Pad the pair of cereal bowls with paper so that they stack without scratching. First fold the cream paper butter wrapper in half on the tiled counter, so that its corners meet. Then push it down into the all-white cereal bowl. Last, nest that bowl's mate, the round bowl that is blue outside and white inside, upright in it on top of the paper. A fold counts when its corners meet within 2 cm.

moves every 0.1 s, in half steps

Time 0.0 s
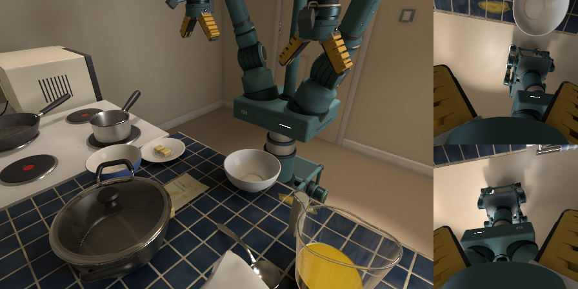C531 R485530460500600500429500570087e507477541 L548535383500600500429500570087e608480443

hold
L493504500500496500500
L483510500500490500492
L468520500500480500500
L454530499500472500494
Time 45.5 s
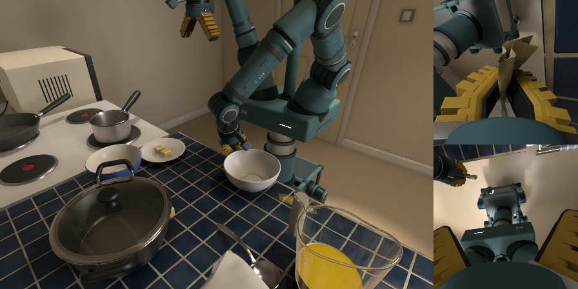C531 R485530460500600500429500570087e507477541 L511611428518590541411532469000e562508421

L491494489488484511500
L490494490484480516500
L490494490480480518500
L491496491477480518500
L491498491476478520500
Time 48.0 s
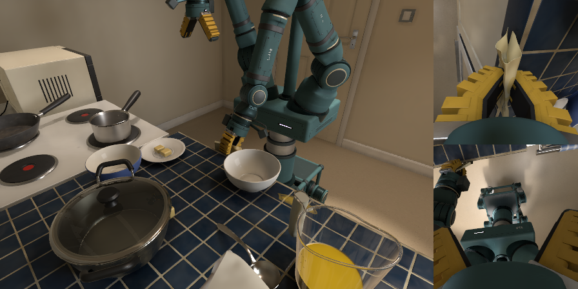C531 R485530460500600500429500570087e507477541 L506610423457587475443452433000e554490455

L515488520478496514500e468498583
L512484521475496514500e466502593
L504480515472496515500e465508591
L499478509471498514500e468514587
L492478501471498514500
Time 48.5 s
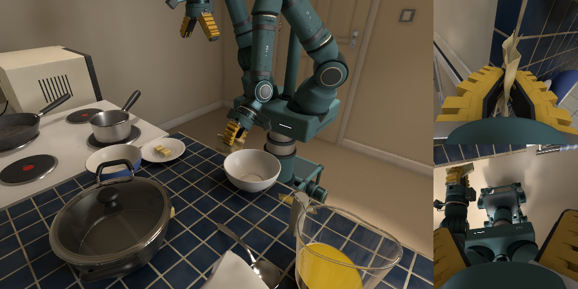C531 R485530460500600500429500570087e507477541 L507605427447572455453431445000e546491477

L483480493475498512500
L473484486477498508500
L471488482482498505500
L477494484488500504500
L487496491
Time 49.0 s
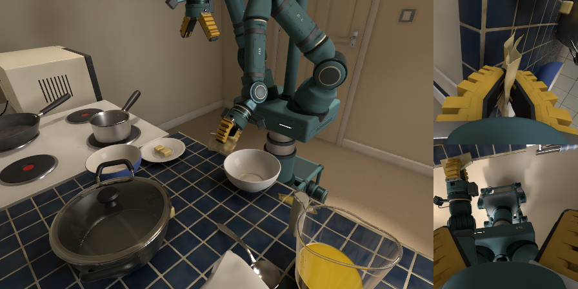C531 R485530460500600500429500570087e507477541 L502602424444561444457421457000e540497488

hold
L500500500
hold
hold
hold
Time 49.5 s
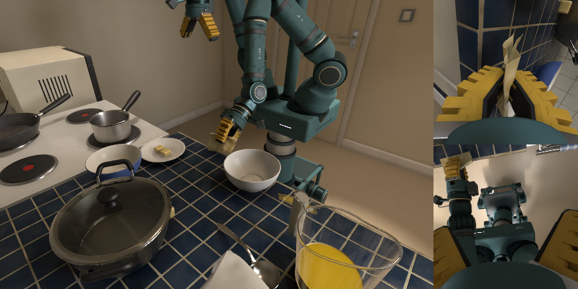C531 R485530460500600500429500570087e507477541 L501602424443560444458420457000e540497488

hold
hold
hold
hold
hold
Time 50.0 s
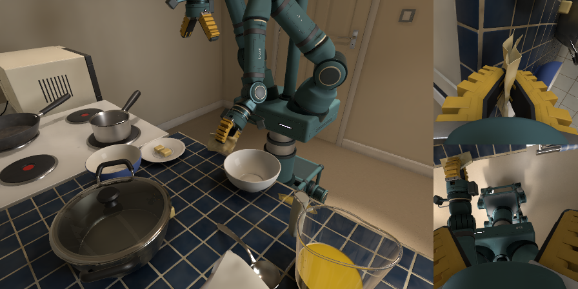C531 R485530460500600500429500570087e507477541 L501602424443560444458420457000e540497488

hold
hold
hold
hold
hold
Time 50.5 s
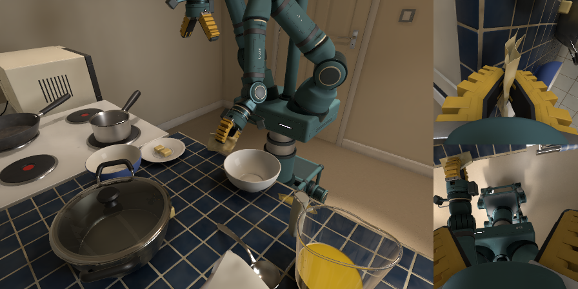C531 R485530460500600500429500570087e507477541 L501602424443560444458420457000e540497488

hold
hold
hold
hold
hold
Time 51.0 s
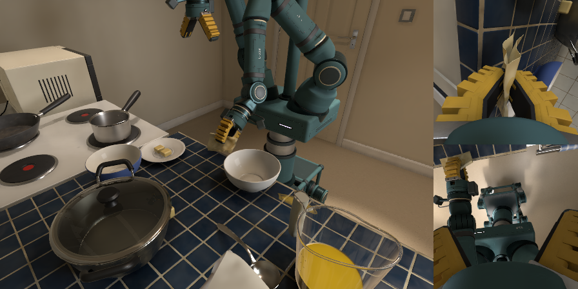C531 R485530460500600500429500570087e507477541 L501602424443560444458420457000e540497488

hold
hold
hold
hold
hold
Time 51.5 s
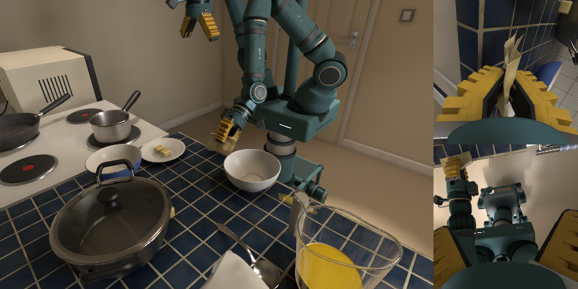C531 R485530460500600500429500570087e507477541 L501602424443560444458420457000e540497488

hold
hold
hold
hold
hold
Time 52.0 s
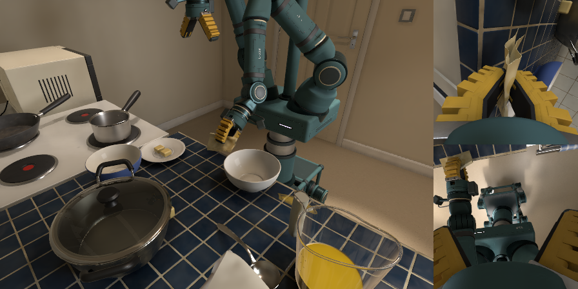C531 R485530460500600500429500570087e507477541 L501602424443560444458420457000e540497488

hold
hold
hold
hold
hold
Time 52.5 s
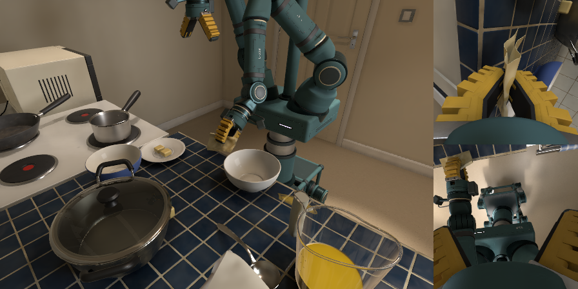C531 R485530460500600500429500570087e507477541 L501602424443560444458420457000e540497488

hold
hold
hold
hold
hold
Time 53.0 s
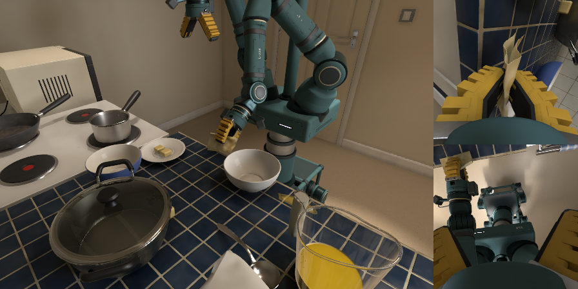C531 R485530460500600500429500570087e507477541 L501602424443560444458420457000e540497488

hold
hold
hold
hold
hold
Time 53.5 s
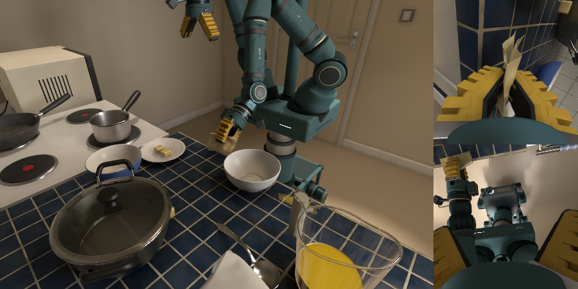C531 R485530460500600500429500570087e507477541 L501602424443560444458420457000e540497488

hold
hold
hold
hold
hold
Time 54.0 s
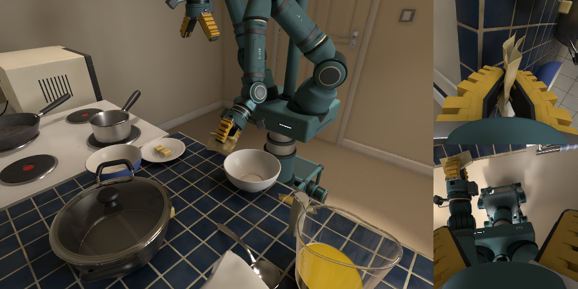C531 R485530460500600500429500570087e507477541 L501602424443560444458420457000e540497488

hold
hold
hold
hold
hold
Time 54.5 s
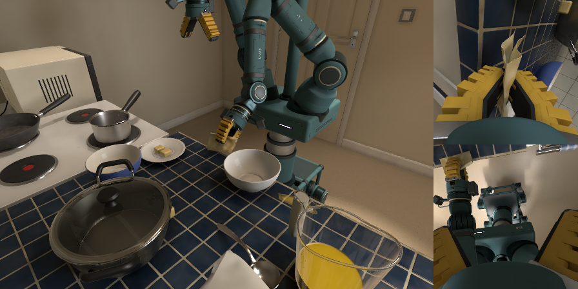C531 R485530460500600500429500570087e507477541 L501602424443560444458420457000e540497488

hold
hold
hold
L502514501495500504500
L502528501493500507500e463540518
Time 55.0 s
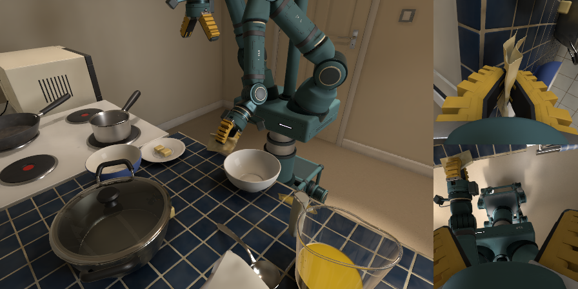C531 R485530460500600500429500570087e507477541 L501604424442558442459419459000e539498488

L504536505493500507500e456550520
L504534505493500507500e461548514
L505530503
L503528502500498500514
L502522504505500496509
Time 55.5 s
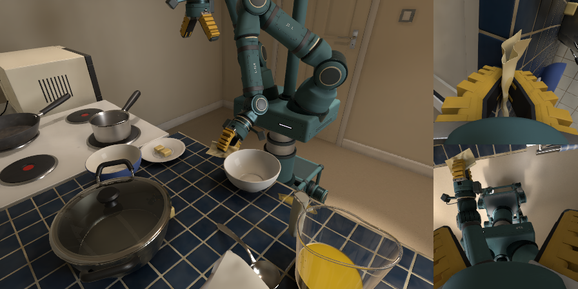C531 R485530460500600500429500570087e507477541 L502612425441555440462416461000e530509491

L503516502506500495517
L502510501507500493500
L500508500507500493517
L498506499509500491500
L498508499510500490519
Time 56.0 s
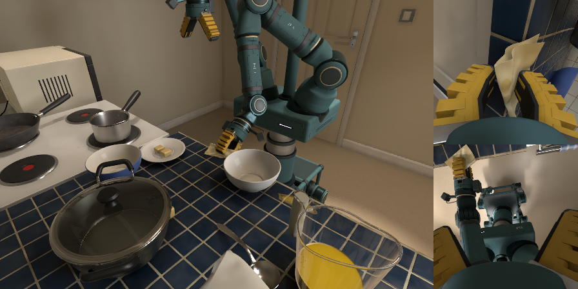C531 R485530460500600500429500570087e507477541 L503614425444561444457421456026e530507487

L495504497510500490500
L496502495510500490500
L496500495509500491500
L498500496507500493503
L498494499505500496500
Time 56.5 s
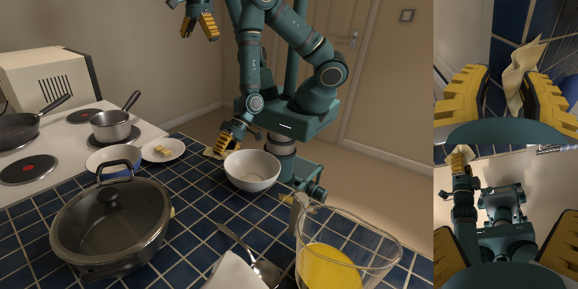C531 R485530460500600500429500570087e507477541 L502615424450570449451429450037e533503482

L500486503
L505478506
L509474509e520478517
L509474509
L507480507
